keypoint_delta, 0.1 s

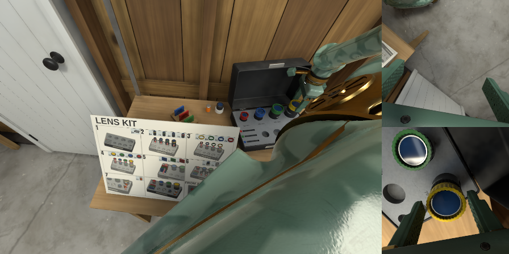R 445 532 494, 0 100 0, 20 0 98, 59. L -414 317 -12, 0 100 -1, -91 -1 -42, 110. Base. Head -42 55. Camera 1445, 0 82 57, 100 0 0

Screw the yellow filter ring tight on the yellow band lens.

R500500500535501501465501500 L500500500 B500500500 E501500
